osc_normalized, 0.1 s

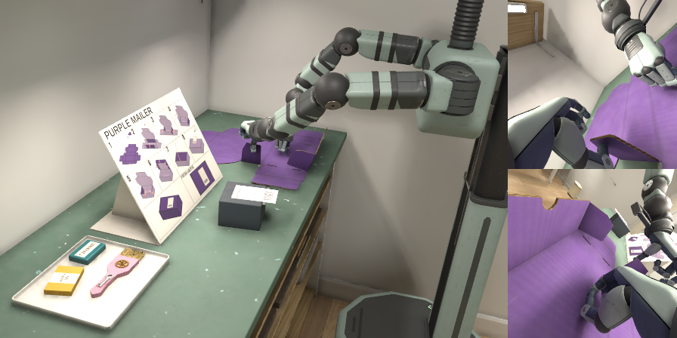R 526 -131 -1, 1 1 -100, 16 99 1, 0, tips 14 34 89, 17 41 90, 5 39 52, -8 37 47. L 632 -18 70, 29 -39 -87, -52 70 -48, 31, tips 13 -10 91, 13 -69 91, 5 -37 62, -9 -34 56. Base. Camera 269 1548 699, 19 -89 -41, -97 -24 7

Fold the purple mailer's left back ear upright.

[0.000, 0.000, 0.000, 0.000, 0.000, 0.000, 1.00, 0.000, 0.000, 0.000, 0.000, 0.000, 0.000, 0.000, 0.000, 0.000, 0.000, 0.000, 0.000, -0.007, -0.074, -0.018, -0.002, 0.000, -0.043, 0.27, -0.009, -0.005, -0.006, 0.000, 0.000, 0.000, 0.000, 0.000, 0.000, 0.000, 0.000, 0.000, 0.000, 0.000, 0.000]
